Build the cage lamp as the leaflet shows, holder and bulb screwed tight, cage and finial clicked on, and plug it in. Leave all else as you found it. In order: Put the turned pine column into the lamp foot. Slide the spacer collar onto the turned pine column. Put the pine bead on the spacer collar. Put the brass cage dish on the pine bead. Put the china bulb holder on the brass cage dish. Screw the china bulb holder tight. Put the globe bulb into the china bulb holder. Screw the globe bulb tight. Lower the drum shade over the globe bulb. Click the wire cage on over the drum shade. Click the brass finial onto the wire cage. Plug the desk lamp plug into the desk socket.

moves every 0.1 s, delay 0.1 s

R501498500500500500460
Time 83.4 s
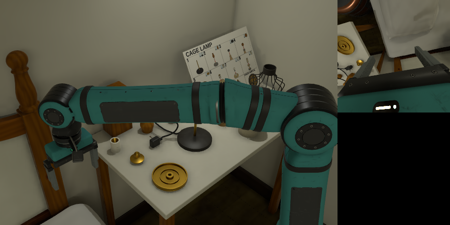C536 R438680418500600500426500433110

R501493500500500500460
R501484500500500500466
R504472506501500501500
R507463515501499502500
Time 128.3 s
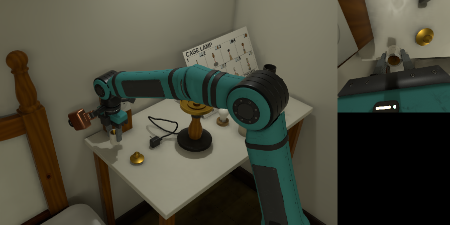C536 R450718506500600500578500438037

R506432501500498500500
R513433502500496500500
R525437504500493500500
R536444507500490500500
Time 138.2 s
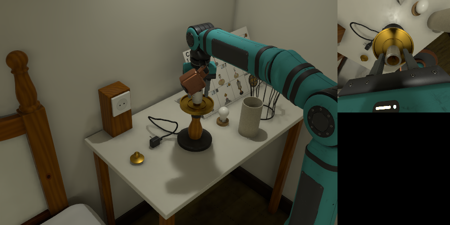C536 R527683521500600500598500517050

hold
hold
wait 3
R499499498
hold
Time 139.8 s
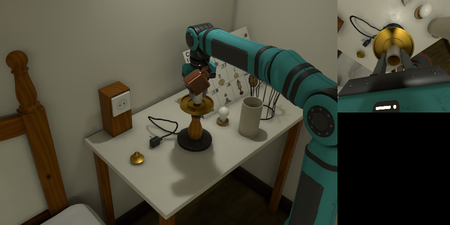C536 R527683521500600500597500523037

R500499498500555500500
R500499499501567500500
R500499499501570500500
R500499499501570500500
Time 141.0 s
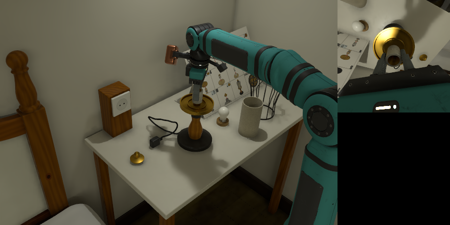C536 R527683521500600500464500407037

R501499498501570499500
R501499498501569499500
R501499498501569499500
R501499498501570499500
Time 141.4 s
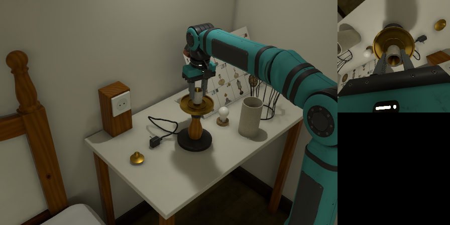C536 R527683521499600500404499473037

R501499498501570499500
R500499498500570499500
R500499498500570499500
R500499498500570499500
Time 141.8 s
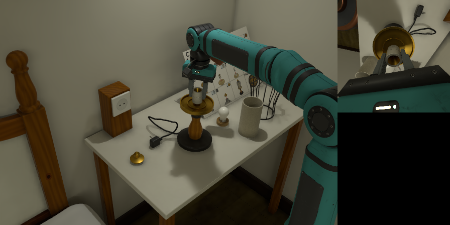C536 R527683521500600500415500553037

R500499498500570499500
R500499498500569499500
R500499498500569499500
R500499498500570500500
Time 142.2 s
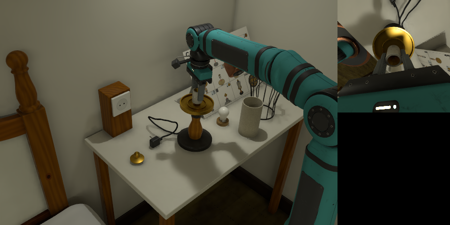C536 R527684521500600500482500598037

R500499498500570500500
R500499498500570500500
R500499498500557500500
R500499498500535500500
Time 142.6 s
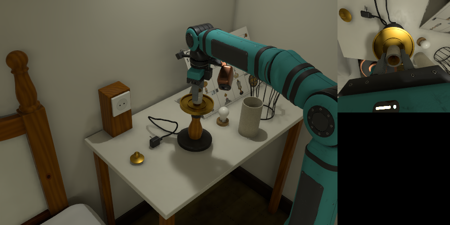C536 R527684521501600500560500580037

R500499498500515500500
hold
hold
hold
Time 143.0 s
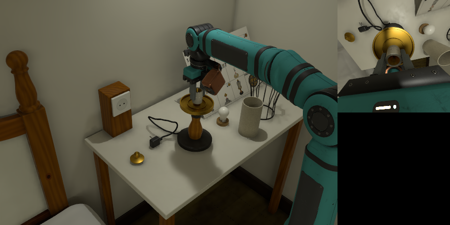C536 R527684521501600500576500565037

R500499498500499500514
R500499498500499500513
hold
hold
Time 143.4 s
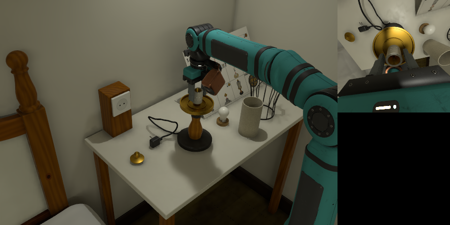C536 R527684521501600500576500565050

R500499500500487500500
R500499500500466500500
R501499499500445500500
R501499499500434500500
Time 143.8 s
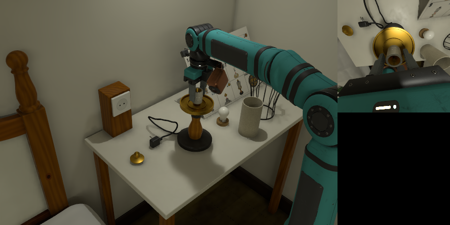C536 R527684521501600500552500585050

R501499499500430500500
R500499499500430499500
R500499499500430499500
R500498499500430500500
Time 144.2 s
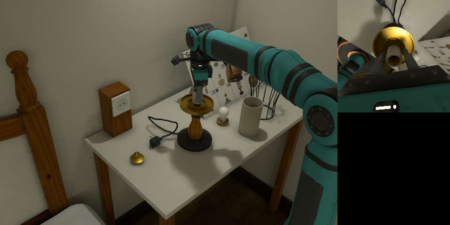C536 R527684521501600500482500598050

R500498499500430500500
R500498499500430500500
R500499499500430500500
R501499499500430500500
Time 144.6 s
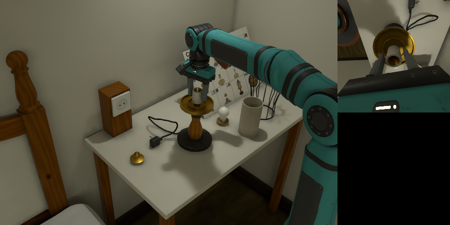C536 R527684521501600500410501544050

R501499499500430500500
R501499499500430500500
R500498499500430500500
R500499499500430501500
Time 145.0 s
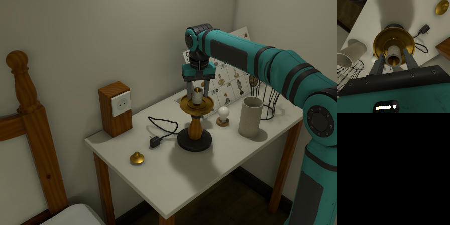C536 R527684521501600500404501473050

R500498499499430501500
R501499499499430500500
R501499499499430500500
R500499499500431500500
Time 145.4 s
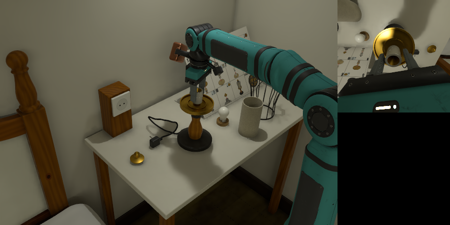C536 R527684521501600500455501410050

R500498499499431501500
R500498499499430500500
R501499499499430500500
R501499499499430500500
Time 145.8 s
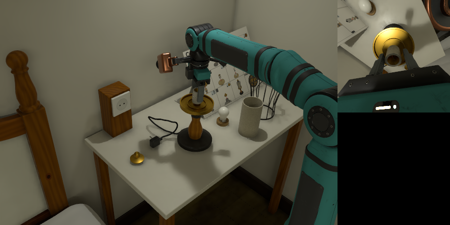C536 R527683521501600500536500407050

R501499499499430500500
R500499499499430500500
R500499499499430500500
R500499499499430500500
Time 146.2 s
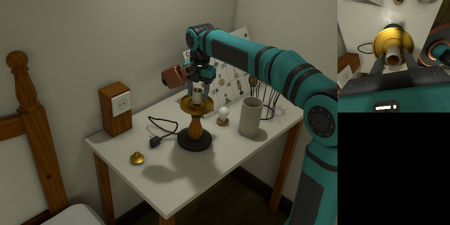C536 R527684521500600500593500464050

R500498499499443500500
R500499499500465499500
hold
hold
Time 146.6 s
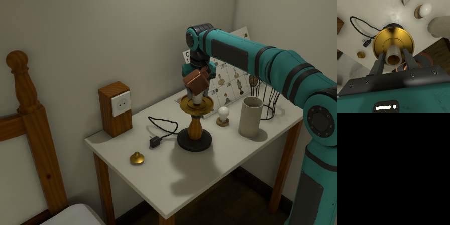C536 R527684521501600500597499525050

R500498499500500500500
hold
hold
R501499499
hold
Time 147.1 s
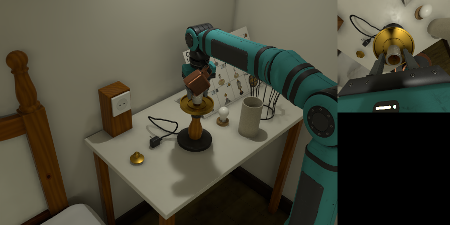C536 R527683521501600500597499525050

hold
R501499499
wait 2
R501499499500500500460
R500499499500500500460
R500499499500500500460
hold
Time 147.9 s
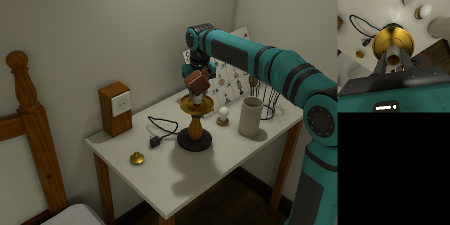C536 R527684521501600500597499525037

R501499499500512500500
R501499499500534500500
R501499499500555500500
R501499499501567500500
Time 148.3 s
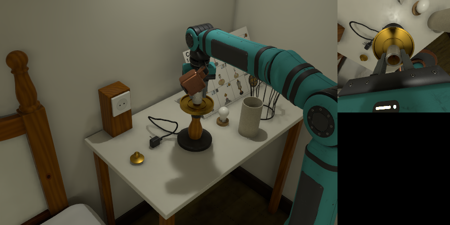C536 R527684521501600500600499504037

R501499499501570500500
R501499499501571500500
R501499499501570500500
R502499499501570500500
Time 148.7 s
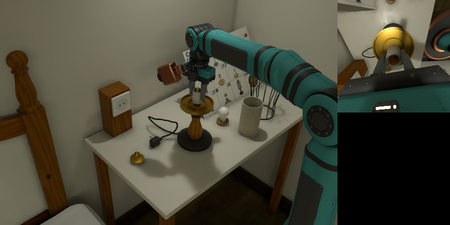C536 R527684521500600500571499429037

R502499499501570500500
R502499499501571499500
R502500499502571499500
R502500499502571499500
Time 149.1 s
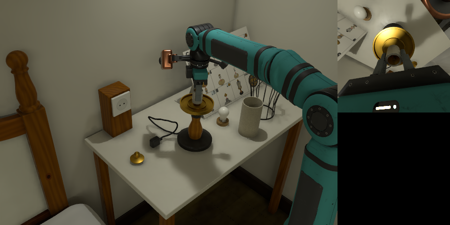C536 R527684521500600499496499400037

R502499498501570499500
R502500498501570499500
R502500498501570499500
R502500498501570499500
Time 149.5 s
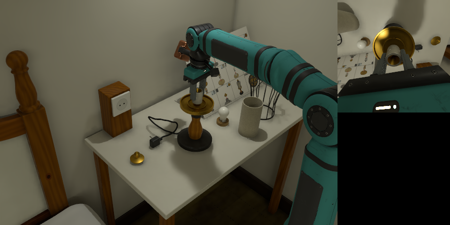C536 R527684522500600500417500444037

R502500498501571499500
R501500498501571499500
R501500498501571499500
R501500498500570499500
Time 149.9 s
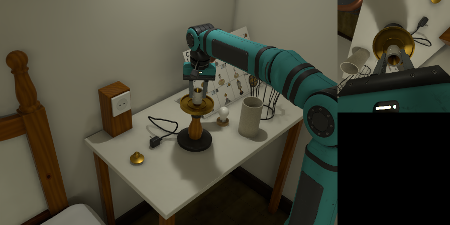C536 R527684522500600500403500524037

R501500497500570499500
R501500497500570499500
R501500497500570499500
R500500498500570499500
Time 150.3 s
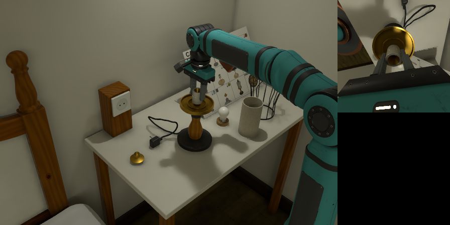C536 R527684522500600500452500588037

R500500498500570499500
R500500498500570499500
R500500498500570500500
R500500498500570500500
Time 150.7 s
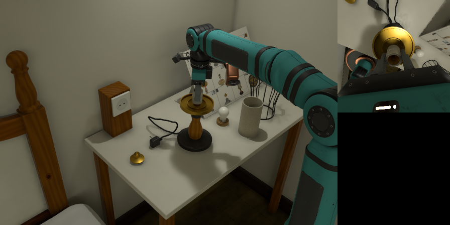C536 R527684521500600500522500598037

R500500499500558500500
R500500499500536500500
hold
hold
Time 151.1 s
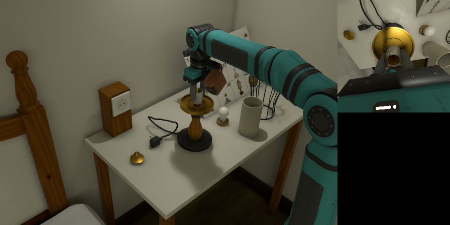C536 R527684521500600500574500567037

hold
hold
R500500499500500500514
R500500499500500500513
hold
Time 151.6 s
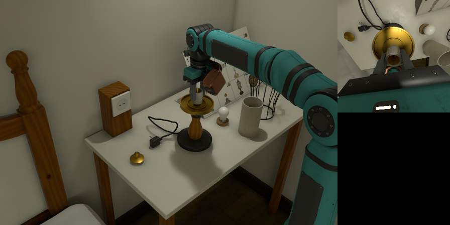C536 R527684521500600500575500566051

hold
R501498499500488500500
R501498499500468500500
R501498499500449500500
